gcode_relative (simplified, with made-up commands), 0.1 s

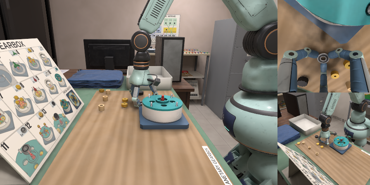R 406 44 8, 0 0 -100, 95 32 0, 27, tips 0 -23 131, 18 11 131, -19 10 131. Base. Camera 286 726 288, 18 -93 -31, -98 -19 1

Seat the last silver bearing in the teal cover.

G91 G1 X0.1 Y0.0 Z7.9 A0.0 B0.0 C0.0 S12.6
